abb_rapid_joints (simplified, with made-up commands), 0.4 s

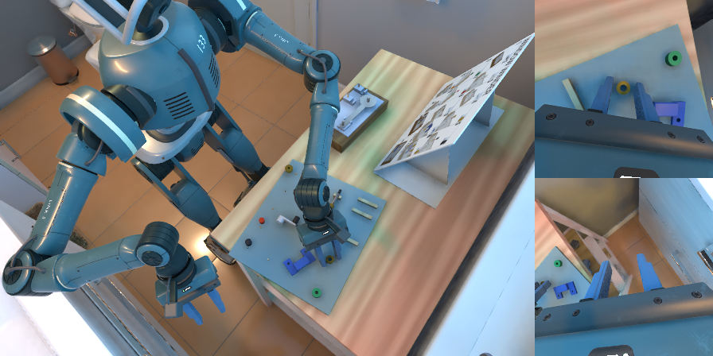R joints 33 71 -24 125 -122 95 67, 434 -380 159, 41 -19 -89, -49 -87 -4, 41. L joints 80 -1 -102 65 -113 54 43, 566 -110 23, 39 -25 -89, -54 -84 0, 33. Torso joints 365. Base. Camera 676 -365 894, -37 36 -86, 82 57 -12
T_ROB_R: MoveAbsJ [32.7,71.4,-23.9,124.6,-122.1,95.3,67.3], v10, fine, tool0;
T_ROB_R: g_MoveTo 40.5;
T_ROB_L: MoveAbsJ [80.3,-1.3,-101.7,64.6,-113.2,53.8,43.4], v10, fine, tool0;
T_ROB_L: g_MoveTo 32.7;
Set_torso [364.6];
Set_base [0.0,0.0,0.0];

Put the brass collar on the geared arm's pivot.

T_ROB_L: g_MoveTo 0.0;
Set_base [-0.1,0.0,0.0];
